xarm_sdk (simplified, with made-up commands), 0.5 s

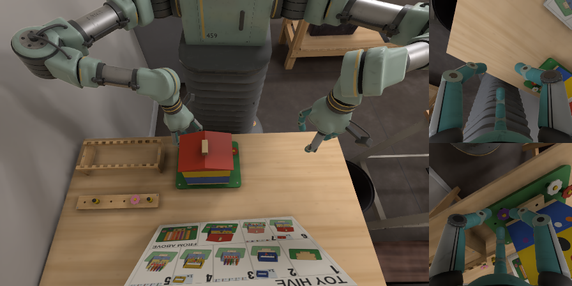R 390 -114 59, 16 18 -97, 76 60 23, 37, tips 0 -27 147, 23 13 147, -23 13 147. L 437 261 189, 0 1 -100, 92 -40 0, 57, tips 0 37 147, 31 -18 146, -32 -18 147. Base. Camera 734 23 705, -46 -6 -89, -7 100 -3
right.set_servo_cartesian([389.7, -113.7, 59.3, 166.5, -2.3, 128.9])
right.set_gripper_position(221)
right.move_thumb(0.0, -26.6, 146.8)
right.move_index(22.9, 13.1, 146.8)
right.move_middle(-22.9, 13.3, 146.5)
left.set_servo_cartesian([436.6, 261.3, 188.9, -179.8, -0.2, 66.3])
left.set_gripper_position(344)
left.move_thumb(0.0, 37.2, 146.8)
left.move_index(31.3, -17.9, 146.4)
left.move_middle(-32.1, -18.4, 146.7)
base.move(0.0, 0.0, 0.0)

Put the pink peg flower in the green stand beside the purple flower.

right.set_servo_cartesian([381.6, -150.0, 84.6, 168.8, -1.9, 106.9])
right.set_gripper_position(222)
right.move_thumb(0.0, -26.9, 146.7)
right.move_index(23.4, 13.2, 146.8)
right.move_middle(-23.4, 13.4, 146.5)
left.set_servo_cartesian([436.3, 260.9, 189.1, -179.8, -0.2, 66.3])
left.set_gripper_position(342)
left.move_thumb(0.0, 37.0, 146.8)
left.move_index(31.9, -17.8, 146.4)
left.move_middle(-32.0, -18.2, 146.7)
